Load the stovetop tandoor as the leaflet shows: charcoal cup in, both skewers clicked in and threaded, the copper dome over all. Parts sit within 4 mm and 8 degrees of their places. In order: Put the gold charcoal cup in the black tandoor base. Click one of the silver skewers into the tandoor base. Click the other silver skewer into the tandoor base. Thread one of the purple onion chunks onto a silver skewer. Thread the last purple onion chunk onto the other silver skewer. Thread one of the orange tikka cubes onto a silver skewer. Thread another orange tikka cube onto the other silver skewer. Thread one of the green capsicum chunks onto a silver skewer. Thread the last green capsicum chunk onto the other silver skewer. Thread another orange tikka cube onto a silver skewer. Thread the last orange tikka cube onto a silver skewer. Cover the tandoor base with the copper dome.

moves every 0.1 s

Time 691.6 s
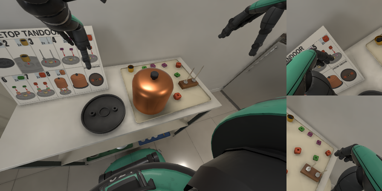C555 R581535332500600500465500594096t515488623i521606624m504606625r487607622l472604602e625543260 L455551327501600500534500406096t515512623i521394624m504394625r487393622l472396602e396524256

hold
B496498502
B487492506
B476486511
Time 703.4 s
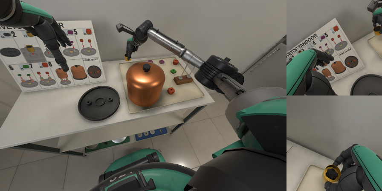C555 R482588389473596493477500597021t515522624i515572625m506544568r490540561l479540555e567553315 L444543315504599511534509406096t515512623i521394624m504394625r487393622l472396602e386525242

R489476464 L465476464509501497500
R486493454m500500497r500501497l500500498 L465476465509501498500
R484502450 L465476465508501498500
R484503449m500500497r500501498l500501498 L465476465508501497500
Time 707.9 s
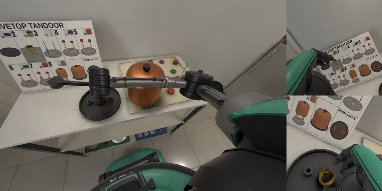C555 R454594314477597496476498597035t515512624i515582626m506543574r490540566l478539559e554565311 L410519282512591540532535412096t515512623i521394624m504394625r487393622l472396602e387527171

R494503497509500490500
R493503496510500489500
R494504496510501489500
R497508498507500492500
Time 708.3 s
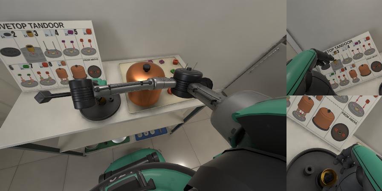C555 R452596313492599510475488596035t515512624i515582626m506543574r490540566l478539559e544563311 L410519282512591540532535412096t515512623i521394624m504394625r487393622l472396602e387527171

R500512501504500496500
R503514502e501500500
R503512502500500499500e503500500
R502507501
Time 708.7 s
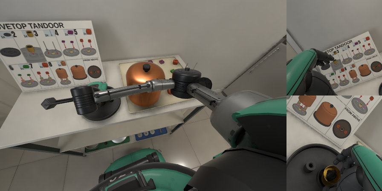C555 R453601314495599512475487596035t515512624i515582626m506543574r490540566l478539559e543563311 L410519282512591540532535412096t515512623i521394624m504394625r487393622l472396602e387527171

R501502500500500500500
hold
R500500500
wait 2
R500499500t500505501i500495500
hold
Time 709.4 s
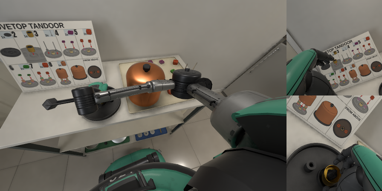C555 R453602314495599512475487596034t515513624i515581626m506543574r490540566l478539559e543563311 L410520282512591540532535412096t515512623i521394624m504394625r487393622l472396602e387527171

Rt500505500i500495500
R500499500t500504500i500494500
Rt500504500i500494500
Rt500504500i500494500
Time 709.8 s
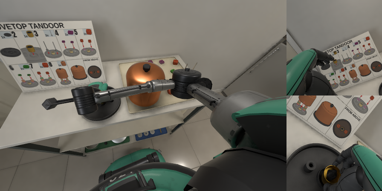C555 R453601314495599512475487596025t515519625i515573626m506543574r490540566l478539559e543563311 L410520282512591540532535412096t515512623i521394624m504394625r487393622l472396602e387527171

Rt500501500i500494500
Rt500502499i500498499
Rt500506499i501494499m500500499r500500499
R500499500t500512498i501491498m500500497r500500497l501500497
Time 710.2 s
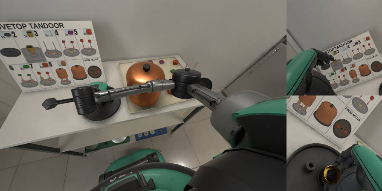C555 R453601314495599512475487596023t515519624i515571625m506543574r490540566l478539559e543563311 L410520282512591540532535412096t515512623i521394624m504394625r487393622l472396602e387527171

R501496500i501489498
R501492500t501511498m500500497r500500497
R501491500498500503500t501511498m500500497r500500497l501501498
R502493500495500506500m500500497l501501498
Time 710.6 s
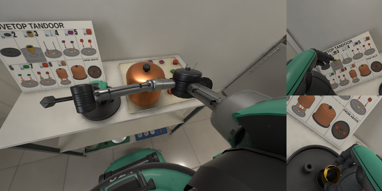C555 R453599314493599511475487596021t515521624i515571626m506543570r490540562l479539556e544563311 L410520282512591540532535412096t515512623i521394624m504394625r487393622l472396602e387527171

R503495501492500508500m500500497r500500497l500500498
R504494502491500510500m500500497l500500498
R504495502491500511500m500500497r500501497l500500498
R503496501492500509500
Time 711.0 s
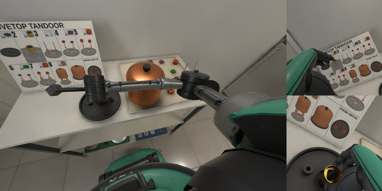C555 R454597315480598499476496597021t515521624i515571626m506543566r490540559l479540553e552565311 L410520282512591540532535412096t515512623i521394624m504394625r487393622l472396602e387527171

R502497501495500506500m500500497r500501498l500501498
R502498501497500504500
hold
Rm500501499r500501499l500501499
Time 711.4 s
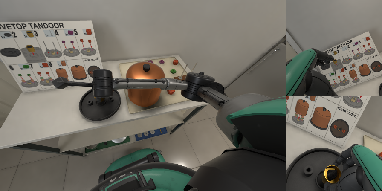C555 R454596315473596494476500597021t515521624i515571626m506543564r490541557l478541551e556566310 L410520282512591540532535412096t515512623i521394624m504394625r487393622l472396602e387527171

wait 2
Rm500501500r499501499
R499500500
R498503500e499498501
R497507499
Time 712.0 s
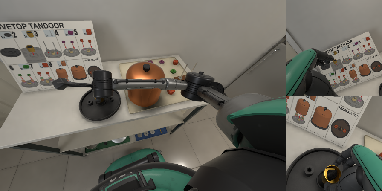C555 R454597315474596494476500597022t515521624i515571626m506545563r490543556l478542551e556566310 L410520283512591540532535412096t515512623i521394624m504394625r487393622l472396602e387527171

R497509500
R498510500
R499511500
R500511499
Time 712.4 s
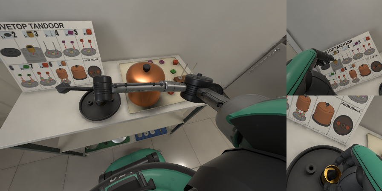C555 R453602315474596494476500597022t515521624i515571626m506545563r490543556l478542551e555567309 L410520283512591540532535412096t515512623i521394624m504394625r487393622l472396602e387527171

R500508500
R501505500
R501504500
hold
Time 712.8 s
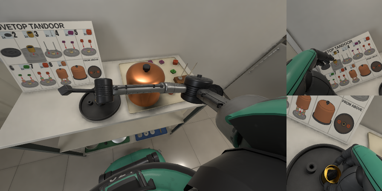C555 R453603315473596494476499597022t516521624i515570626m506545563r490543556l478542551e556568309 L410520283512591540532535412096t515512623i521394624m504394625r487393622l472396602e387527171

R500503500499500500500
hold
Rt501508499i501492498
Rt500503500i500497500
R501501500t500499500i500501500
Rt500499500i500501500
R500499500t500498500i500502500
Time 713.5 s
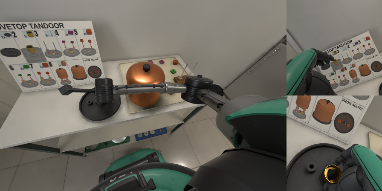C555 R453604315473596493476500597025t516519625i515572626m506545563r490543556l478542551e556569309 L410520283512591540532535412096t515512623i521394624m504394625r487393622l472396602e387527171

R500494500t500498500i500502500
R500487500t500494500i500507500m500499502r500499501l500499501
R500474499t499492500i500509500m500499505r501497503e496489507
R500463499t499494500m500498507r500498506l501498505
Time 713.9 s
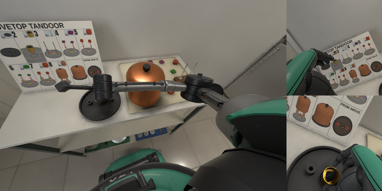C555 R453598315473596493476500597032t516514625i515578626m506544565r490541557l478541551e555566310 L410520282512591540532535412096t515512623i521394624m504394625r487393622l472396602e387527171

R500453500m500499507l501499504
R501447500m500500506r500500503l501498504
R502444500r500500502l500499505e487476510
R503444500r500500502e488474510
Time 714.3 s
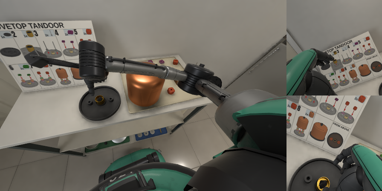C555 R453576315473596493477500597037t515511625i515582626m506543573r490540562l479539557e551558314 L410519282512591540532535412096t515512623i521394624m504394625r487393622l472396602e387527171

R510446503m500500501r500500502e495476508
R520450506r500500502e509472509
R533460511r500500502e528470508
R543472514r500500502e546472505
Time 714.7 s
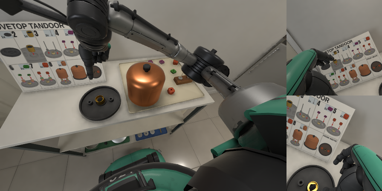C555 R461555318473596493477500597037t515511625i515582626m506543574r490540565l478539560e555546318 L410520283512591540532535412096t515512623i521394624m504394625r487393622l472396602e387527171

R549485516500500501500e556484497
R552494517e559497490
R553501518e560503483
R553504518499499501500e561503475
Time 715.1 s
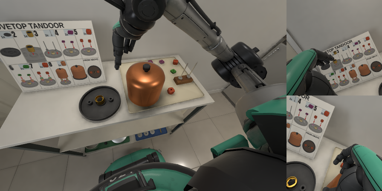C555 R483551325471596493477500597037t515511625i515582626m506543574r490540566l478539560e579543314 L410520282512591540532535412096t515512623i521394624m504394625r487393622l472396602e387527171

R552504518e559501469
R552504518e555498465
R553504517500500500500
R553504517
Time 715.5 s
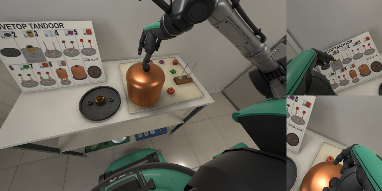C555 R506553333470595493476500597037t515511625i515582626m506543574r490540566l478539560e604542299 L410520282512591540532535412096t515512623i521394624m504394625r487393622l472396602e387527171

R552504518499500501500
R552504518
R552504518
R552504518500500501500
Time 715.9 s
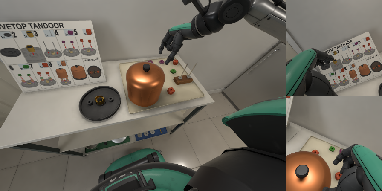C555 R528555341469595492476500597037t515511625i515582626m506543574r490540566l478539560e621527276 L410520282512591540532535412096t515512623i521394624m504394625r487393622l472396602e387527171

R553504518e512467456
R553503518500501501500
R553503518499501502500
R553504518
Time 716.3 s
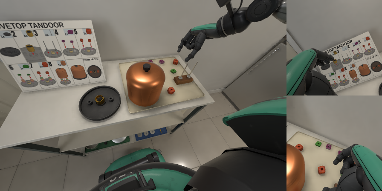C555 R551556348467594492477500597037t515511625i515582626m506543574r490540566l478539560e625515261 L410519282512591540532535412096t515512623i521394624m504394625r487393622l472396602e387527171

R553504518500500501500
R553504518
R553504518500499501500
R551506518
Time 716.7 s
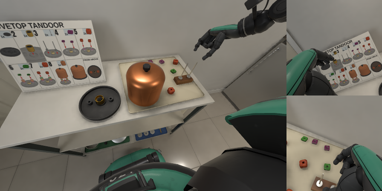C555 R574558356465593492476500597037t515511625i515582626m506543574r490540566l478539560e625515257 L410519282512591540532535412096t515512623i521394624m504394625r487393622l472396602e387527171

R542514515500500500500
R531522511
R517522506500500500500
R506516502
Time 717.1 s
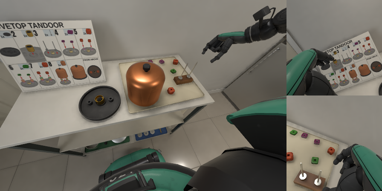C555 R588566361465593491476500597037t515511625i515582626m506543574r490540566l478539560e625518259 L410519282512591540532535412096t515512623i521394624m504394625r487393622l472396602e387527171

R501509500
hold
hold
hold
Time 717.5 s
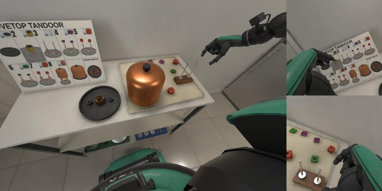C555 R589568361465593491476500597037t515511625i515582626m506543574r490540566l478539560e625518259 L410519282512591540532535412096t515512623i521394624m504394625r487393622l472396602e387527171

R496502501t500505500i500496500
R491507501
R485515502i500495500
R481522503t500504500i500495500
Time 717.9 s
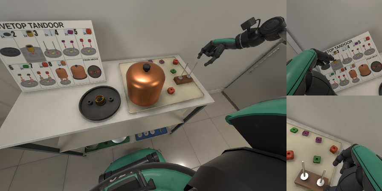C555 R584573362465593491476500597030t515515625i515577626m506543574r490540566l478539560e625519260 L410519282512591540532535412096t515512623i521394624m504394625r487393622l472396602e387527171

R484531503t500504500
R491538502t500504500
R496540501t500503499i500495499
R499538500t500501500i500499500
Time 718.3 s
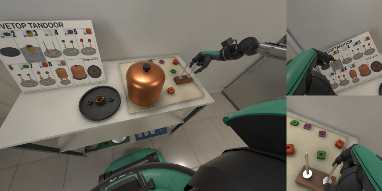C555 R580589362465593491476500597023t515520624i515573625m506543574r490540566l478539560e625521264 L410519282512591540532535412096t515512623i521394624m504394625r487393622l472396602e387527171

R500531500
R500524500
R500518500
R500513500
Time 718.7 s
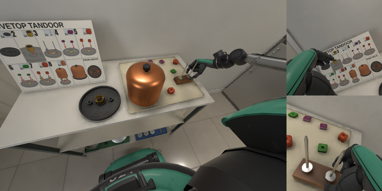C555 R580599362465593491476500597024t515519625i515574626m506543574r490540566l478539560e624524267 L410519282512591540532535412096t515512623i521394624m504394625r487393622l472396602e387527171

R500506500
hold
hold
Rt500503500i500496500
R500499500t500505500i500494500
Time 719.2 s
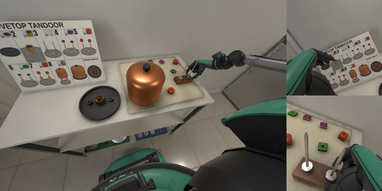C555 R580600362465593491476500597022t515521625i515572626m506543574r490540566l478539560e624524268 L410519282512591540532535412096t515512623i521394624m504394625r487393622l472396602e387527171

Rt500505500i500494500
Rt500505500i500494500
Rt500505500i500494500
Rt500505500i500494500
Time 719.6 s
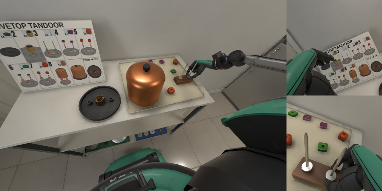C555 R580600362465593491476500597013t515526625i515565626m506543574r490540566l478539560e624524268 L410519282512591540532535412096t515512623i521394624m504394625r487393622l472396602e387527171

Rt500505500i500493500
Rt500503499i500496499
Rt500507498i501492497m500500498r500500498l501501498
R500499500t501509497i502490496m500500497r500500497
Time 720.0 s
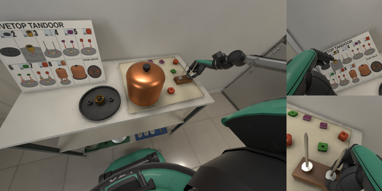C555 R580600362466593491476500597011t515527625i515563626m506544573r490540565l479539559e624524268 L410519282512591540532535412096t515512623i521394624m504394625r487393622l472396602e387527171

R500494500i502491497l501501497
R500486499t500511498i501491498m500500497r500500497
R500473499t500506499i500494499m500500497r500500497l500500498
R500460500t500503500i500498500m500500497r500500497l500500498
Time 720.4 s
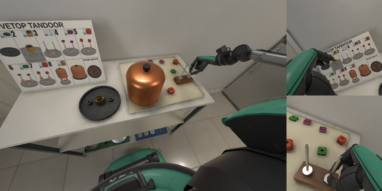C555 R580591362466593491476500597000t515535623i516555624m506544569r490540561l479540556e624522266 L410519282512591540532535412096t515512623i521394624m504394625r487393622l472396602e387527171

R501450500t500503499i500497499m500500497r500500497l500500498
R500445499t500502499m500500497l501501498
R497443498t500503499i500497499m500500497r500501497l500501498
R492444498500501500500i500498500m500500497l500501498
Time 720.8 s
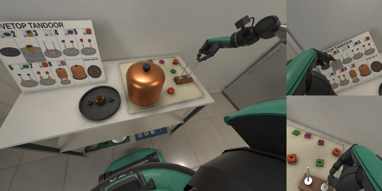C555 R579568362465593492476500597000t515538622i517552623m507544566r490540558l479541553e625518262 L410519282512591540532535412096t515512623i521394624m504394625r487393622l472396602e387527171

R480450497500503500500t500496503i499506503m500500508r500500507l500498506
R468458496499504500500t499498502i499503502e499503507
R456471495499505500500t500500502i500501502
R463485496500504500500t500505500i500496500l500500502
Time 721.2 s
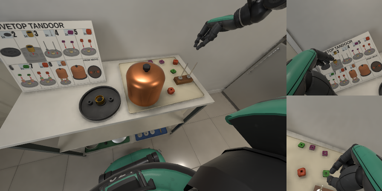C555 R565552361465593494483500598000t515536624i516555626m507544574r490540565l479539559e624519264 L410519282512591540532535412096t515512623i521394624m504394625r487393622l472396602e387527171

R483497498t500505500i500496500
R497500499t500505500i500496500
Rt500501500i500499500
Rt500506498i501493498m500500499r500500499l500500499
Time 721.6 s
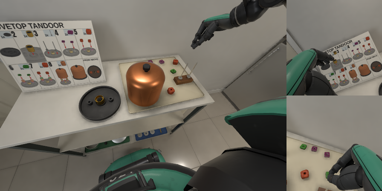C555 R562552360465593494483500599000t515539625i517551626m507544574r490540566l479539560e624519265 L410519282512591540532535412096t515512623i521394624m504394625r487393622l472396602e387527171

Rt500507498i501493498m500500497r500500497l501500497
R501501500500501500500t501505499i501496499r500500498l501500498
R505503499500503500500t500496500i499506501m500500499
R513508498500507500500t500485500i498518501m500500502r500500502l500500502
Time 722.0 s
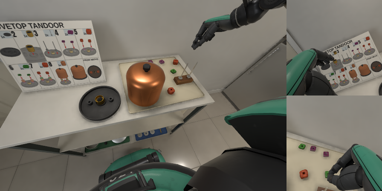C555 R564553360465593495487500599000t515538625i517552626m507544571r490540564l479539558e624519264 L410519282512591540532535412096t515512623i521394624m504394625r487393622l472396602e387527171

R521513496500511500500t500480500i498523500m500500503
R528518495500515500500t500484500r500500502
R532521495500517500500
R533522495500518500500
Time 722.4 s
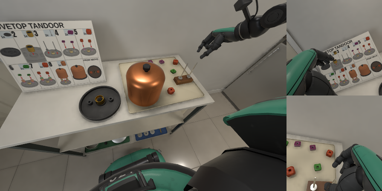C555 R576561359464593503509500600024t515520625i515574626m507544574r490540566l479539559e625512255 L410519282512591540532535412096t515512623i521394624m504394625r487393622l472396602e387527171

R531520495500517500500
R526516496500514500500
R518511497500509500500
R510506499500505500500
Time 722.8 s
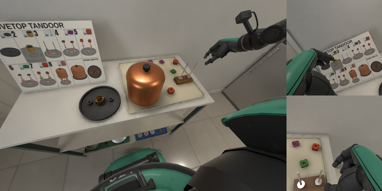C555 R586567357465593510526500596025t515519625i515574626m507544574r490540566l479539559e624508249 L410519282512591540532535412096t515512623i521394624m504394625r487393622l472396602e387527171

hold
hold
hold
R497504502
R493508504
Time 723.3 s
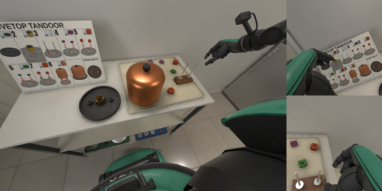C555 R586568358465593510527500596025t515519625i515574626m507544574r490540566l479539559e624508250 L410519282512591540532535412096t515512623i521394624m504394625r487393622l472396602e387527171

R488516509500501500500
R484524512
R487533510
R492538506
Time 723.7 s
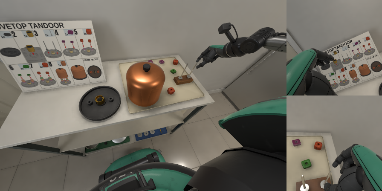C555 R581578361465593510528500596025t515519625i515574626m507544574r490540566l479539559e624511257 L410519282512591540532535412096t515512623i521394624m504394625r487393622l472396602e387527171

R497541502
R499539501
R500532500
R500525500
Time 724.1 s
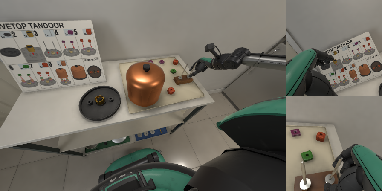C555 R580595362465593510528500596025t515519625i515574626m507544574r490540566l479539559e624516263 L410519282512591540532535412096t515512623i521394624m504394625r487393622l472396602e387527171

R500518500
R501513500
R500506500
R500502500
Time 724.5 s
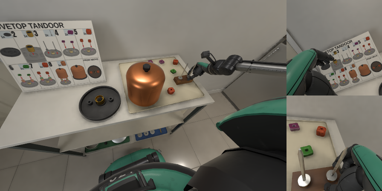C555 R580601362465593510528500596025t515519625i515574626m507544574r490540566l479539559e624518265 L410519282512591540532535412096t515512623i521394624m504394625r487393622l472396602e387527171

hold
hold
R500501500t500502500i500494500
hold
R500502500
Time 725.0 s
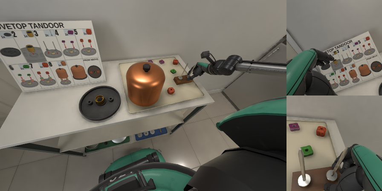C555 R580601362465593510528500596023t515519625i515570626m507544574r490540566l479539559e624519265 L410519282512591540532535412096t515512623i521394624m504394625r487393622l472396602e387527171

Ri500494500
Ri500494500
Ri500494500
Ri500492499
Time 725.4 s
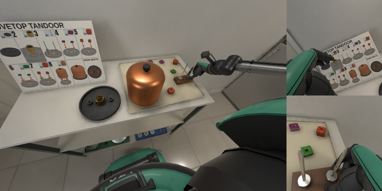C555 R580601362465593510528500596021t515519625i515566626m507544574r490540566l479539559e624519265 L410520282512591540532535412096t515512623i521394624m504394625r487393622l472396602e387527171

Ri501492499
Ri501493499
R500501500t501506499i501496499
R500495500t501511498i501493497m500500498r500500498l500501498
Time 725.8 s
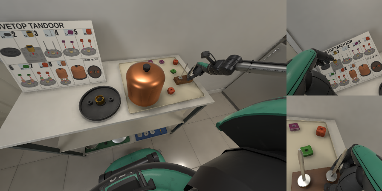C555 R580601362465593510528500596018t515520625i516562626m507544574r490540566l479539559e624519265 L410519282512591540532535412096t515512623i521394624m504394625r487393622l472396602e387527171

R500486499m500500497r500500497l501500497
R500471499t500509498i501493498m500500497
R500459499i501492498m500500497r500500497l501500497
R499450499m500500497r500500497e501489484
